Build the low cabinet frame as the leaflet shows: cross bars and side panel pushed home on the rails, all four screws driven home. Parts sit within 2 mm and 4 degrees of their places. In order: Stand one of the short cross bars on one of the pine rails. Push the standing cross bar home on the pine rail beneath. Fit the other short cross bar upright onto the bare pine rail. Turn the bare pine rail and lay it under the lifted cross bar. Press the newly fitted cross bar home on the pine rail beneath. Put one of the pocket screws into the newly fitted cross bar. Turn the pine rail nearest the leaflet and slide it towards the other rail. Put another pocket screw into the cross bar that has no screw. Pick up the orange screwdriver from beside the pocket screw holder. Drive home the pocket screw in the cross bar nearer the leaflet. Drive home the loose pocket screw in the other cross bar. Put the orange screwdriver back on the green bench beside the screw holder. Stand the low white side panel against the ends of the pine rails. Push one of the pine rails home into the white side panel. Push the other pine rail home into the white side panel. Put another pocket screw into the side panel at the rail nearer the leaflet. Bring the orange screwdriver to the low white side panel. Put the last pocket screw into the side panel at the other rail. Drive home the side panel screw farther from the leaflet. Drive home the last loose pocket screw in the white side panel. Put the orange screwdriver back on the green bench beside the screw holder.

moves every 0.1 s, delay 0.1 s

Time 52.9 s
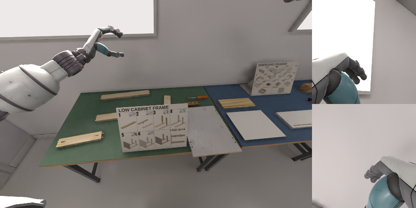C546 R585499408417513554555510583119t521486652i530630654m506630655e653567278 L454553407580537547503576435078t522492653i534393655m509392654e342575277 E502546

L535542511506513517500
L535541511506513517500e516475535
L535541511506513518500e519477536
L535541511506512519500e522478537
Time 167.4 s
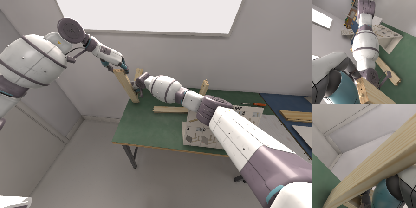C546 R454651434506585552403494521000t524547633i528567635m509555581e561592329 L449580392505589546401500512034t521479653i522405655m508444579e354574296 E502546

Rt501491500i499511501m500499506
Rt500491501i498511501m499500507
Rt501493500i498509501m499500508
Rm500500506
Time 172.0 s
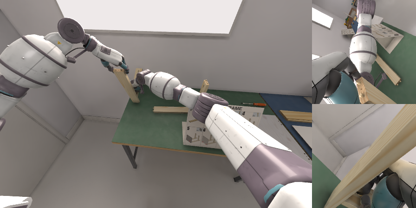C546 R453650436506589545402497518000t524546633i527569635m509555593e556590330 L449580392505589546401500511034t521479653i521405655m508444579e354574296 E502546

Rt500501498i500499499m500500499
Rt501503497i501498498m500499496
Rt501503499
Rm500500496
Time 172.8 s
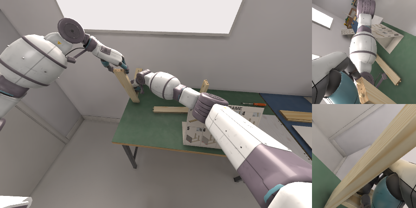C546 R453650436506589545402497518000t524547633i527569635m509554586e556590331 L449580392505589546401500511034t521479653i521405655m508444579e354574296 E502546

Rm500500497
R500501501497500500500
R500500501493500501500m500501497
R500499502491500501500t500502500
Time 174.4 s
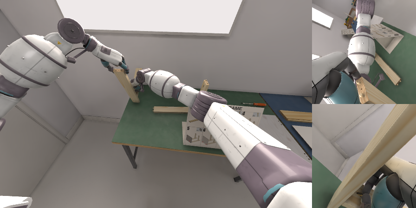C546 R453650436505591540402497519000t524549633i528566635m509555582e554588331 L449580392505589546401500511034t521479653i521405655m508444579e354574296 E502546

Rm500500502
hold
hold
hold
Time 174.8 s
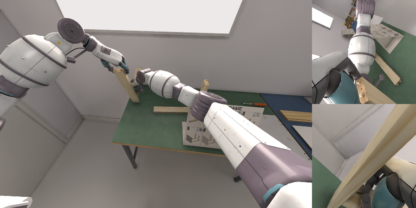C546 R453650436505591540402497519000t524549633i528566635m509555585e554588331 L449580392505589546401500511034t521479653i521405655m508444579e354574296 E502546

R499501500
Rm500500499
R499501499
R499502498
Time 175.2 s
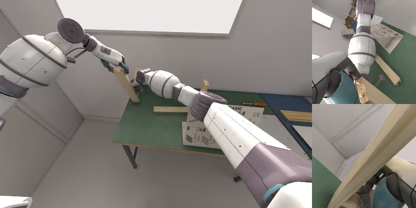C546 R453651436505591540402497519000t524548633i528566635m509555585e554588331 L449580392505589546401500511034t521479653i521405655m508444579e354574296 E502546

R499502498
R500502498t500502499m500500499
R501502499i500498499
R501503499t500503499m500500498
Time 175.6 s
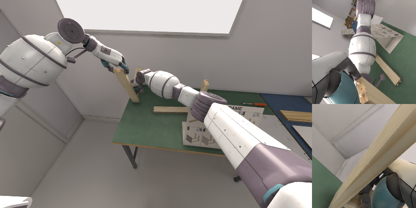C546 R453651435505591540402497519000t524549633i528566635m509555584e554588331 L449580392505589546401500511034t521479653i521405655m508444579e354574296 E502546

R500502499m500500498
hold
Rt501502499m500500499
Rt501501500i500499500
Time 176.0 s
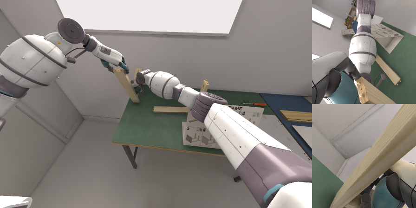C546 R453651434505591540402497519000t524549633i528566635m509555582e555589331 L449580392505589546401500511034t521479653i521405655m508444579e354574296 E502546

Rm500500502
hold
Rt500500499i500501500m500500503
Rt500497500i499504501m500499505
Rt500493501i499508501m499500506
Rt500492501i499509501m500500504
Ri499509501m500500503
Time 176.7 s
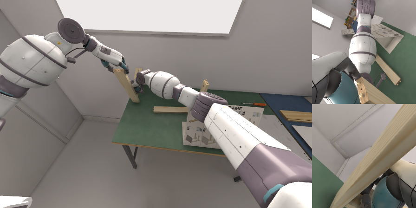C546 R453651434505591540402497519000t524546633i527569635m509554587e555589331 L449580392505589546401500511034t521479653i521405655m508444579e354574296 E502546

Ri499507501m500500503
Rt500498500m500500504
Rt500499500
R500499500
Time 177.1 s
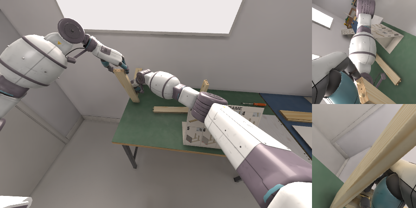C546 R453651434505591540402497519005t524540633i527577635m509554592e555589331 L449580392505589546401500511034t521479653i521405655m508444579e354574296 E502546

R500495500
R500485507t500501500
R501471519i500498500
R502470521
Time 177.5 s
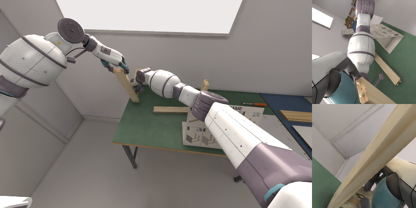C546 R453647436505591540402497519006t524540633i526578636m509554593e555588331 L449580392505589546401500511034t521479653i521405655m508444579e354574296 E502546

R501483513
hold
Ri500499500
hold
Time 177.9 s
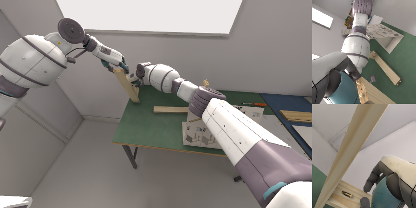C546 R454642440505591540402497519004t524541633i526576636m509554593e552583333 L449580392505589546401500511034t521479653i521405655m508444579e354574296 E502546

R500499501
hold
R500504500502499500500t500503500i500496500
R501511501505499499500t500504500i501495500
R502517501506500498500t500504500i501495500e505507498
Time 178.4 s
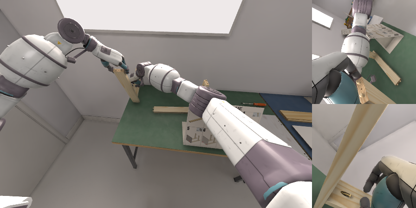C546 R454641441505591541402497518003t524541633i526575636m509554593e552583333 L449580392505589546401500511034t521479653i521405655m508444579e354574296 E502546

R501516500t500504500i501495500e502505498
R500513499t500504500i500495500e500504498 L500501501
R499509498i500495500
R499507497t500504500
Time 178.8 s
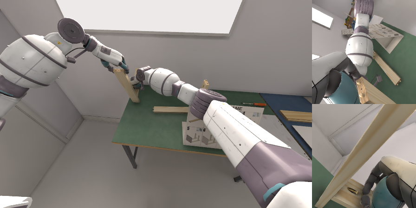C546 R454647441506589546402498518000t524546634i528569636m509554593e553586332 L449580392505589546401500511034t521479653i521405655m508444579e354574296 E502546

R499505496t500504500
R500504496t500502499i500498499m500500499
R500504496i500497499m500500496
R499505495t501501498m500499496
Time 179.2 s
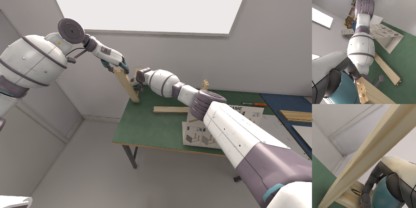C546 R454649440506589546402497518000t524549634i528566636m509554593e554587332 L449581392505589546401500511034t521479653i521405655m508444579e354574296 E502546

R498506494i501497499m500500496
R498507493t500502499m500500496
R498507494t500502499
R498507495
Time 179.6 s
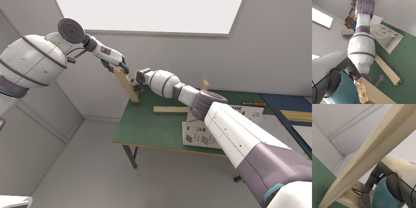C546 R454649439506588546402497518000t524549633i528565636m509554588e554587332 L449580392505589546401500511034t522479653i521405655m508444579e354574296 E502546

Rm500500499
hold
hold
R498504496499499500500
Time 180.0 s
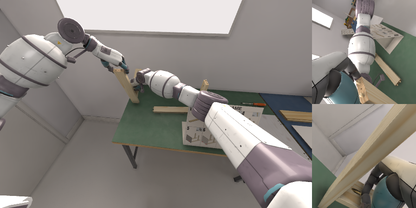C546 R454649438506588546402497518000t524549633i528565635m509554586e555588332 L449580392505589546401500511034t522479653i521405655m508444579e354574296 E502546

R498498496
R498486501499499500500
R498476507499499500500
R499477509i500498499
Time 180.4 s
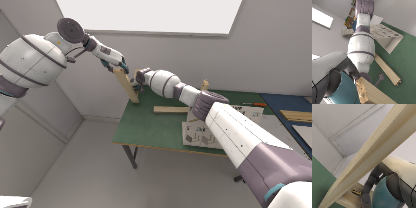C546 R453647437505589545402497517000t524549633i528565636m509554586e556587332 L449580392505589546401500511034t522479653i521405655m508444579e354574296 E502546

hold
hold
hold
hold
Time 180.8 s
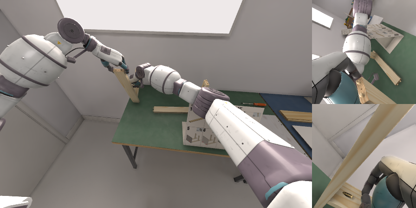C546 R453641439505589545401497517000t524549633i528565636m509554586e555584333 L449580392505589546401500511034t522479653i521405655m508444579e354574296 E502546

R500510494496500500500
R500520488492500501500t500501499i500499499
R499524487493501501500
R500519492 Lt501468492
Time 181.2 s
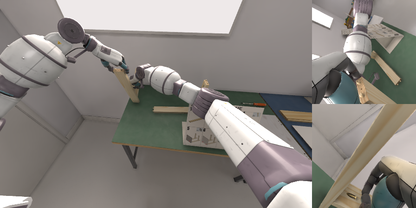C546 R453644436505591540401498517000t524549633i528565635m509554586e555585332 L449580392505589546401500511034t522479653i521405655m508444579e354574296 E502546

R499513496e500502499
R500509498
R500505500
R500504499
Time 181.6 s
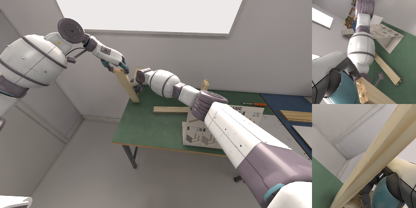C546 R453650434505592538402498518000t524548633i528565635m509554586e555587331 L449580392505589546401500511034t521479653i521405655m508444579e354574296 E502546

R500504499
hold
hold
R500502500
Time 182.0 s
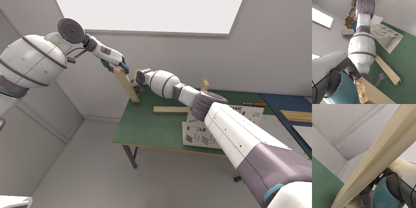C546 R453651434505592538402498518000t524548633i528565635m509554586e555588331 L449580392505589546401500511034t521479653i521405655m508444579e354574296 E502546

R500503500
R500503499
hold
R500502499
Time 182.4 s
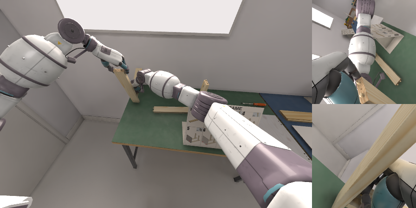C546 R453652434505592538402497518000t524548633i528565635m509554586e555588331 L449580392505589546401500511034t521479653i521405655m508444579e354574296 E502546

hold
hold
hold
R500496500
R500490502
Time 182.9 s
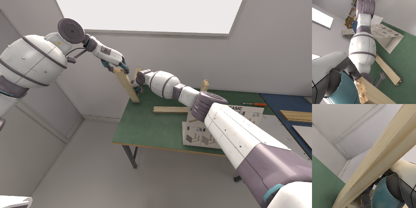C546 R453652433505592538402498518000t524548633i528565635m509554586e555588331 L449580392505589546401500511034t521479653i521405655m508444579e354574296 E502546

R501480509
R501476515
R501481513
hold
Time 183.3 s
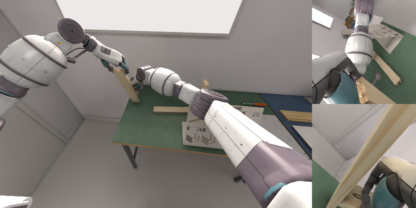C546 R454645436505592538402498518000t524548633i528565635m509554586e554585332 L449580392505589546401500511034t521479653i521405655m508444579e354574296 E502546

hold
hold
hold
R500500501
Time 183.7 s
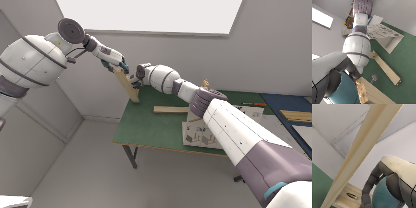C546 R454643438505592538402498518000t524548633i528565635m509554586e553584333 L449580392505589546401500511034t521479653i521405655m508444579e354574296 E502546

R500502500
R503507496499500500500
R506512492498501500500
R505515492
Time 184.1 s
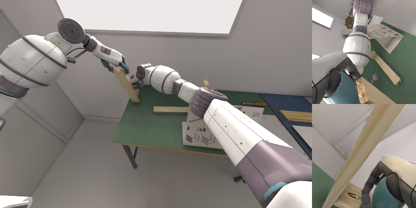C546 R454645437505593537402498518000t524548633i528565635m509554586e554584333 L449581392505589546401500511034t521479653i521405655m508444579e354574296 E502546

R501513494
R499510496
R500507498
R500505500
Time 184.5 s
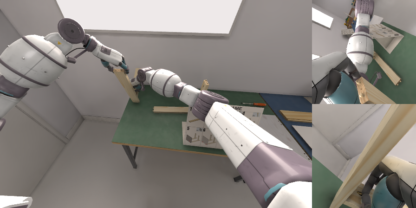C546 R455649434505593537402498519000t524548633i528565635m509554586e555587331 L449580392505589546401500511034t521479653i521405655m508444579e354574296 E502546

hold
hold
R500501500
R500502500
hold
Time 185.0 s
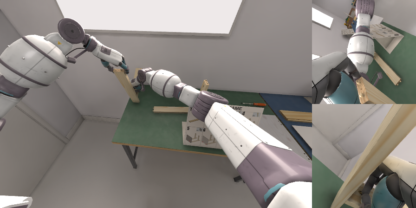C546 R455650434505593536402498519000t524548633i528565635m509554586e555588331 L449580392505589546401500511034t521479653i521405655m508444579e354574296 E502546

R500502500
hold
hold
R500501500t500502499
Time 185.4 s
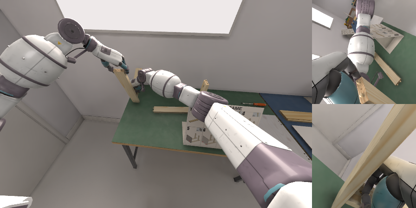C546 R455651434505593536402498519000t524548633i528565635m509554586e555588331 L449580392505589546401500511034t521479653i521405655m508444579e354574296 E502546

hold
hold
hold
hold
R500501500
hold
hold
R500501500
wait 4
R500501501
hold
hold
hold
R500501500
hold
hold
hold
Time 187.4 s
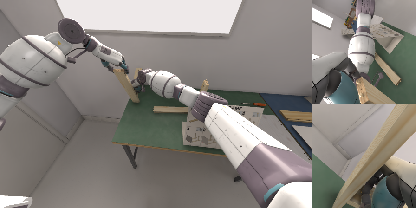C546 R455652434505593536402498519000t524548633i528565635m509554586e555589331 L449580392505589546401500511034t521479653i521405655m508444579e354574296 E502546

R500501501
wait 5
R500502501
hold
hold
hold
hold
R501502500
hold
hold
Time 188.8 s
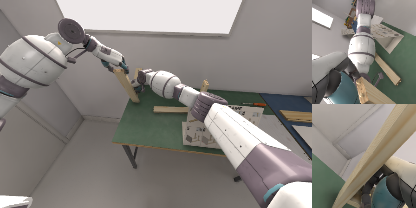C546 R455652434505593536402498519000t524548633i528565635m509554586e555589331 L449581392505589546401500511034t521479653i521405655m508444579e354574296 E502546

hold
R501502500t500501500
hold
hold
hold
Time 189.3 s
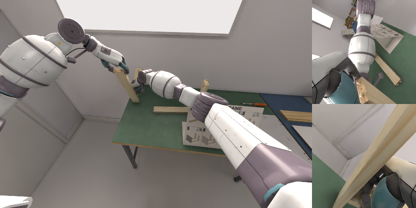C546 R455652434505593536402498519000t524548633i528565635m509554586e555589331 L449581392505589546401500511034t521479653i521405655m508444579e354574296 E502546

R501499500t501503499i501498499m500500499
R499495501i501497499m500500497
R494485511
R488478521i500497499m500501497
R489483518t500503499i500497499m500501498
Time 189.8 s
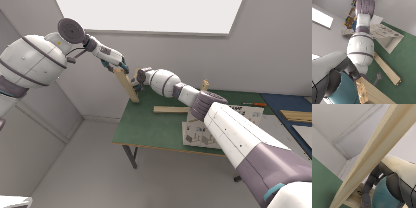C546 R454648436505593537402498519000t524549633i528565635m509554583e554588331 L449580392505589546401500511034t521479653i521405655m508444579e354574296 E502546

R494494507
Rm500500499
R502500500
Rt500502499i500498499m500500501
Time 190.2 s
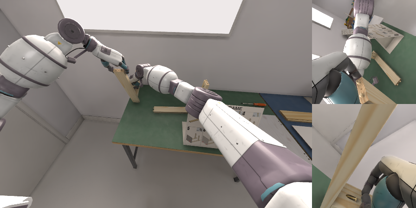C546 R452645439505593536402498519000t524549633i528565635m509555581e548584333 L449581392505589546401500511034t521479653i521405655m508444579e354574296 E502546

Ri500499499m500499502
Rt500501499m500499503
R499502500
R499501501m500500502
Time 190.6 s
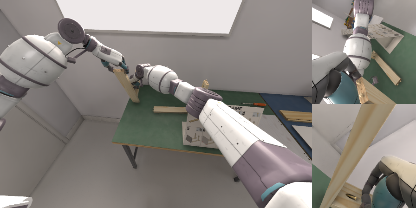C546 R452645439505593536402498519000t524549633i528565635m509554583e548584333 L449581392505589546401500511034t521479653i521405655m508444579e354574296 E502546

R500501501e500497502
hold
hold
hold
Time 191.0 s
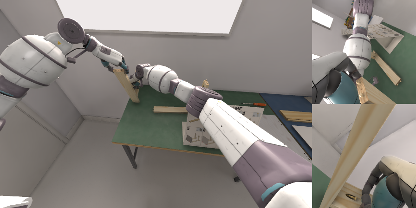C546 R452645439505593536402498519000t524548633i528565635m509554585e548583333 L449580392505589546401500511034t521479653i521405655m508444579e354574296 E502546

R502503496504498499500t500501500i500500499m500500501
R504507491507496498500t501497500i500505500m500500503
R505511488t500493500i499510500m500500507
R503510490t500492501i499510501
